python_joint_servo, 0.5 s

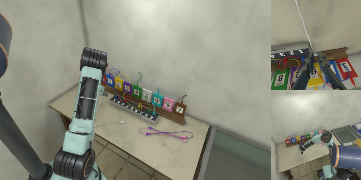R joints -31 40 30 109 -97 35 -68, 467 445 103, 58 23 -78, -37 93 0, 15. Torso joints 346. Base. Camera -33 -328 865, 57 53 -62, 70 -71 3
arm.servo_j([-0.537, 0.707, 0.517, 1.895, -1.692, 0.609, -1.180])
arm.gripper.move(0.015)
torso.move(0.346)
base.move(0.000, 0.000, 0.000)

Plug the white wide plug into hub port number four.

arm.servo_j([-0.537, 0.757, 0.587, 1.661, -1.196, 0.859, -1.377])
arm.gripper.move(0.000)
